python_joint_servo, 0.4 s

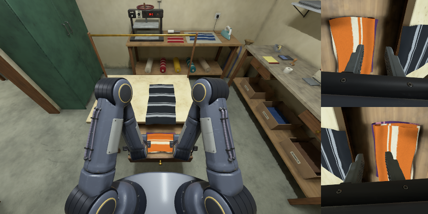R joints -20 62 -2 137 31 -56 -104, 388 -98 859, 62 0 -79, -79 0 -62, 36. L joints -23 62 -5 137 30 -55 -101, 388 102 859, 61 0 -79, 79 0 61, 36. Torso joints 591. Base. Head 0 50. Camera 51 0 1600, 64 0 -77, 0 -100 0
right.servo_j([-0.350, 1.076, -0.034, 2.392, 0.548, -0.985, -1.814])
right.gripper.move(0.036)
left.servo_j([-0.394, 1.076, -0.090, 2.395, 0.522, -0.956, -1.762])
left.gripper.move(0.036)
torso.move(0.591)
base.move(0.000, 0.000, 0.000)
head.move(0.000, 0.872)

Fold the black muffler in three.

right.servo_j([-0.332, 1.149, -0.065, 2.335, 0.469, -1.098, -1.772])
left.servo_j([-0.379, 1.152, -0.113, 2.339, 0.458, -1.076, -1.720])
head.move(0.002, 0.871)
